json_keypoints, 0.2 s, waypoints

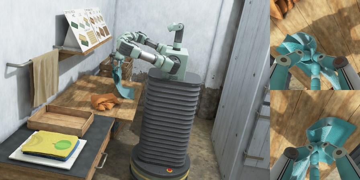R 481 -79 1031, 16 0 -99, -99 2 -16, 0, tips 0 -2 146, 5 6 148, -12 5 143. L 483 80 1029, 15 -1 -99, 99 -2 15, 7, tips 0 4 146, 11 -10 146, -14 -6 144. Base. Camera 112 1998 1593, 9 -93 -35, -98 -14 11
{"right": {"points": [461.9, -78.7, 1149.4, 490.7, -79.1, 1032.5, 471.0, -78.7, 1029.3], "thumb": [0.0, -1.5, 145.8], "index": [4.5, 6.3, 148.2], "middle": [-12.2, 5.4, 143.0]}, "left": {"points": [465.0, 80.3, 1147.9, 496.5, 79.3, 1031.4, 470.2, 80.0, 1027.3], "thumb": [0.0, 3.8, 146.0], "index": [10.5, -10.2, 145.7], "middle": [-14.3, -6.2, 143.7]}, "base": [0.0, 0.0, 0.000]}

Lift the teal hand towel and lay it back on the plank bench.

{"right": {"points": [433.4, -78.4, 1189.9, 476.5, -82.8, 1075.2, 427.1, -74.9, 1067.5], "thumb": [0.0, 23.4, 126.8], "index": [-29.2, -16.3, 115.5], "middle": [12.6, -7.3, 124.2]}, "left": {"points": [458.7, 79.0, 1188.8, 497.4, 75.1, 1073.4, 456.4, 81.9, 1067.1], "thumb": [0.0, -21.6, 128.0], "index": [-19.2, 11.2, 121.2], "middle": [12.4, 7.0, 124.9]}, "base": [0.0, -0.1, 0.000]}
